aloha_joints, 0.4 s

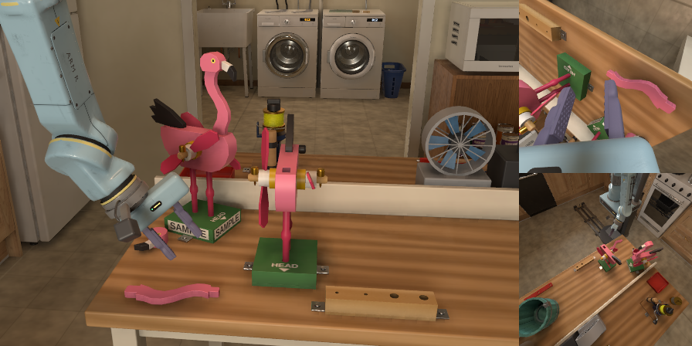R joints -52 39 8 127 -116 38 31, 383 350 124, 57 6 -82, -71 -47 -53, 39. Torso joints 580. Base. Camera 596 -320 518, -11 92 -37, 99 11 -1
[-0.901, 0.675, 0.136, 2.220, -2.031, 0.664, 0.533, 0.54, 0.580, 0.000, 0.000, 0.000]

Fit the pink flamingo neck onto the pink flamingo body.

[-0.987, 0.731, 0.055, 2.182, -1.905, 0.474, -0.070, 0.54, 0.580, 0.000, 0.000, 0.000]
